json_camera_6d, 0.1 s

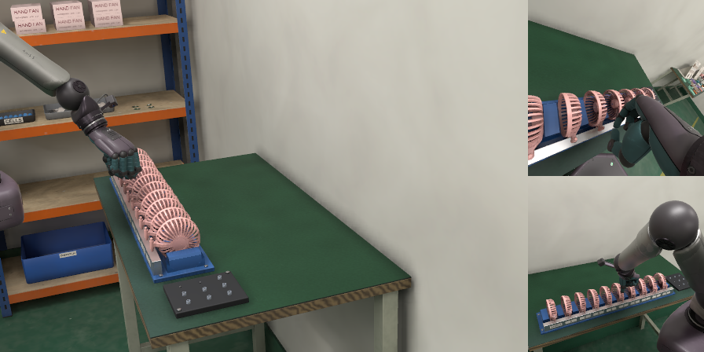R -333 11 1587, 4 94 34, 89 12 -43, 0, tips 18 35 106, 19 52 108, 6 44 69, -10 40 61, -20 38 56. Base. Camera 1408, -5 -94 -32
{"arm": {"position": [-0.333, 0.011, 1.587], "rotation": [0.449, -0.320, 0.834, 0.893, 0.123, -0.433], "gripper": 0.000, "thumb": [0.018, 0.035, 0.106], "index": [0.019, 0.052, 0.108], "middle": [0.006, 0.044, 0.069], "ring": [-0.010, 0.040, 0.061], "little": [-0.020, 0.038, 0.056]}, "base": [0.000, 0.000, 0.000]}

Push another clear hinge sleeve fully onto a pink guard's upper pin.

{"arm": {"position": [-0.356, -0.004, 1.652], "rotation": [0.449, -0.325, 0.832, 0.893, 0.135, -0.429], "gripper": 0.000, "thumb": [0.018, 0.039, 0.105], "index": [0.020, 0.049, 0.105], "middle": [0.006, 0.044, 0.070], "ring": [-0.010, 0.040, 0.062], "little": [-0.020, 0.038, 0.056]}, "base": [0.000, 0.000, 0.000]}
